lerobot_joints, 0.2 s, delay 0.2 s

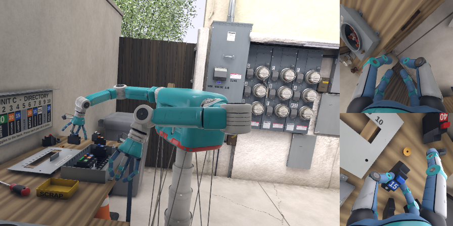R joints 71 65 -79 78 -100 68 -24, 570 -427 96, 21 -13 -97, -57 -82 -1, 17, tips 0 -14 122, 80 0 120, 0 16 122, -79 0 120. L joints 67 82 -66 113 -109 71 -70, 502 390 184, 41 9 -91, -45 -85 -29, 27, tips 0 21 123, 21 0 123, 0 -20 123, -21 0 123. Torso joints 500. Base. Camera 693 1050 521, -47 -87 -17, -88 46 9
{"right_j1.pos": 71.3, "right_j2.pos": 65.0, "right_j3.pos": -79.4, "right_j4.pos": 78.2, "right_j5.pos": -99.7, "right_j6.pos": 68.3, "right_j7.pos": -23.7, "right_grip.pos": 14, "right_thumb_x.pos": 0.0, "right_thumb_y.pos": -14.3, "right_thumb_z.pos": 121.5, "right_index_x.pos": 80.2, "right_index_y.pos": 0.0, "right_index_z.pos": 119.8, "right_middle_x.pos": 0.0, "right_middle_y.pos": 16.2, "right_middle_z.pos": 122.1, "right_ring_x.pos": -79.5, "right_ring_y.pos": 0.0, "right_ring_z.pos": 120.0, "left_j1.pos": 66.6, "left_j2.pos": 82.1, "left_j3.pos": -66.0, "left_j4.pos": 112.6, "left_j5.pos": -108.9, "left_j6.pos": 70.9, "left_j7.pos": -70.3, "left_grip.pos": 22, "left_thumb_x.pos": 0.0, "left_thumb_y.pos": 20.6, "left_thumb_z.pos": 123.4, "left_index_x.pos": 20.8, "left_index_y.pos": 0.0, "left_index_z.pos": 123.2, "left_middle_x.pos": 0.0, "left_middle_y.pos": -20.1, "left_middle_z.pos": 122.8, "left_ring_x.pos": -20.8, "left_ring_y.pos": 0.0, "left_ring_z.pos": 123.2, "t1.pos": 500.1, "forward.pos": 0.0, "left.pos": 0.0, "turn_left.pos": 0.0}

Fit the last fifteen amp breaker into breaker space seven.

{"right_j1.pos": 77.6, "right_j2.pos": 70.9, "right_j3.pos": -78.8, "right_j4.pos": 98.8, "right_j5.pos": -104.3, "right_j6.pos": 69.2, "right_j7.pos": -7.2, "right_grip.pos": 2, "right_thumb_x.pos": 0.0, "right_thumb_y.pos": 14.0, "right_thumb_z.pos": 99.1, "right_index_x.pos": 75.6, "right_index_y.pos": 0.0, "right_index_z.pos": 122.0, "right_middle_x.pos": 0.0, "right_middle_y.pos": -24.8, "right_middle_z.pos": 84.3, "right_ring_x.pos": -75.5, "right_ring_y.pos": 0.0, "right_ring_z.pos": 122.0, "left_j1.pos": 66.6, "left_j2.pos": 82.1, "left_j3.pos": -66.0, "left_j4.pos": 112.6, "left_j5.pos": -108.9, "left_j6.pos": 70.9, "left_j7.pos": -70.3, "left_grip.pos": 22, "left_thumb_x.pos": 0.0, "left_thumb_y.pos": 21.3, "left_thumb_z.pos": 122.6, "left_index_x.pos": 20.6, "left_index_y.pos": 0.0, "left_index_z.pos": 122.8, "left_middle_x.pos": 0.0, "left_middle_y.pos": -20.5, "left_middle_z.pos": 123.0, "left_ring_x.pos": -20.7, "left_ring_y.pos": 0.0, "left_ring_z.pos": 122.8, "t1.pos": 500.2, "forward.pos": 0.2, "left.pos": 0.0, "turn_left.pos": 0.0}
